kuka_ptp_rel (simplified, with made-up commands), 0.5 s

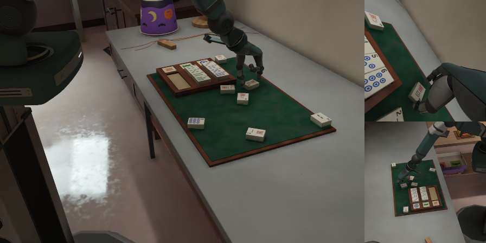R joints -25 54 92 -4 -12, 633 282 916, 8 -10 -99, 82 58 0, 34, tips 15 13 124, 15 81 125, 6 43 74. Torso joints 747. Base. Camera 489 -762 1412, -7 84 -53, 100 5 -6

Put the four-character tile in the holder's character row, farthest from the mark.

PTP_REL {A1 -0.07, A2 1.82, A3 -0.74, A4 -1.01, A5 -0.16}
GRIP(25.0)
SET_thumb({thumb_x 0.0, thumb_y 6.6, thumb_z 0.0})
SET_index({index_x 0.0, index_y -7.9, index_z 0.0})
